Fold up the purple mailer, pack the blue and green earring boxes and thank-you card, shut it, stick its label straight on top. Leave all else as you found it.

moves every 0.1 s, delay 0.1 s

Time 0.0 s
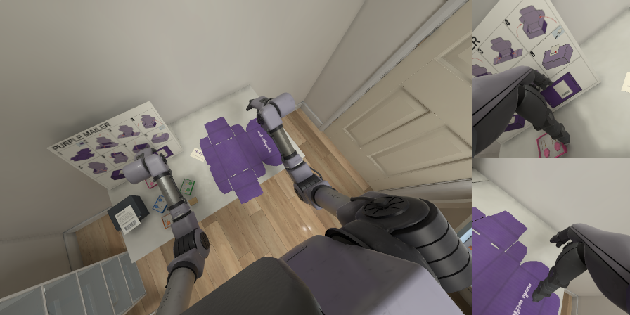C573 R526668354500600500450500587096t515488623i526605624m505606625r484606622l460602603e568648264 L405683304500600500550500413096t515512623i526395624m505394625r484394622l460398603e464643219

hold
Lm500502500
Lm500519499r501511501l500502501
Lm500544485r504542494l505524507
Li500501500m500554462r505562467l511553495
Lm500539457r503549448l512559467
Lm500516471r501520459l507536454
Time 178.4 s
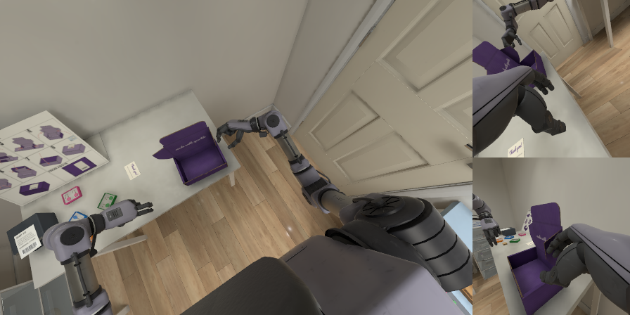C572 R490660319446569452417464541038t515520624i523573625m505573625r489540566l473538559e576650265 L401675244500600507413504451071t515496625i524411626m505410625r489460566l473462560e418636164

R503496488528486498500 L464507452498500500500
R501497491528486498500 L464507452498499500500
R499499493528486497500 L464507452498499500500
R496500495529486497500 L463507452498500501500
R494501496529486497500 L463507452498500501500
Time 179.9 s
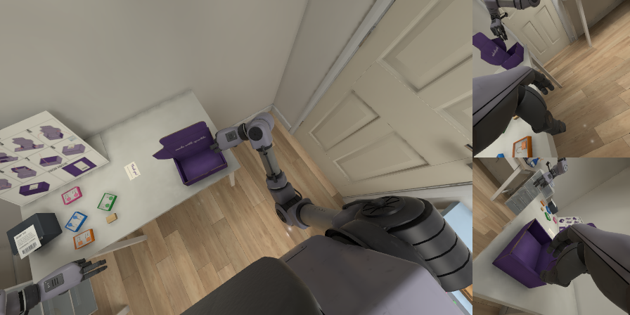C572 R486662316464591521413476456038t516520624i523573625m505573625r489540566l473538559e551652251 L362681194500600500414500449071t515496625i524411626m505410625r489460566l473462560e400601143

R499500500
R498500501 L499500501
hold
hold
hold
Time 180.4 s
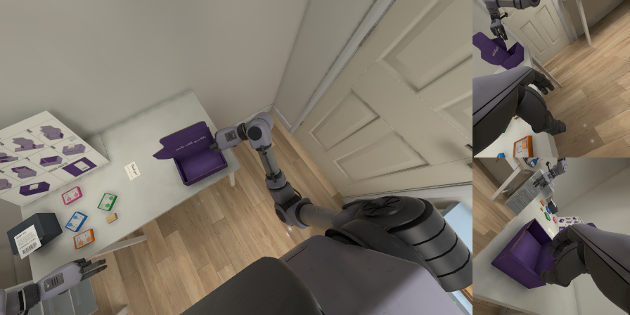C572 R485662316464591520413476456038t516520624i523573625m505573625r489540566l473538559e551652251 L361681194500600500414500449071t515496625i524411626m505410625r489460566l473462560e400602144

hold
B498502495
B495507486
B490514474
B486521462
R500500499 B483527451
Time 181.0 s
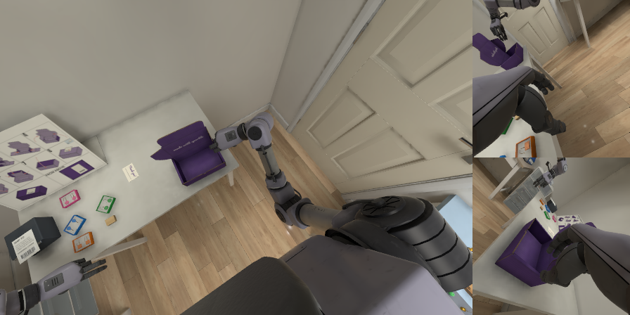C572 R486662315465591521413476457038t516520624i523573625m505573625r489540566l473538559e551652249 L361682195500600499413500450071t515496625i524411626m505410625r489460566l473462560e398602144

B480532441
B477536434
B475539428
B474543422
B473544420
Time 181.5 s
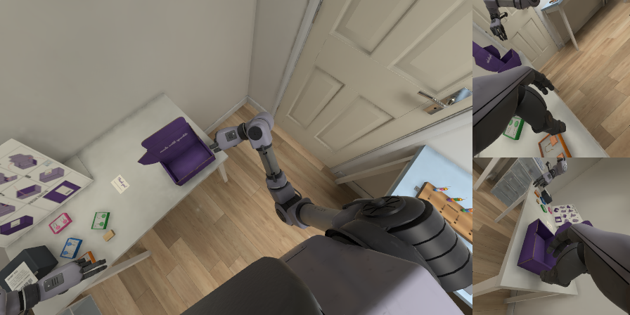C572 R487660312465591521412476458038t516520624i523573625m505573625r489540566l473538559e551650246 L360679193500600499413500451071t515496625i524411626m505410625r489460566l473462560e397600142

L499499500 B473545419
B473544420
B474543422
B475541425
B477538430
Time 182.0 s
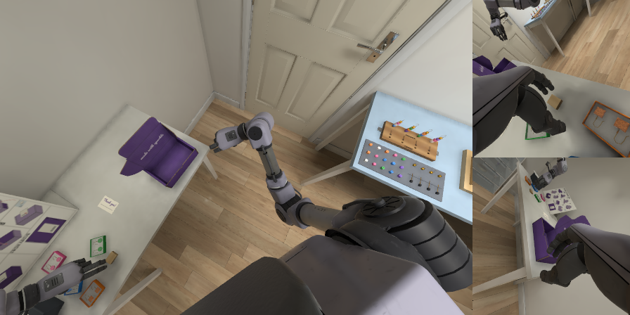C571 R486660315465591521412476458038t516520624i523573625m505573625r489540566l473538559e550650249 L360679196500600499413500451071t515496625i524411626m505410625r489460566l473462560e397600145

B479534438
B481530446
B484524455
B488517467
B492511478
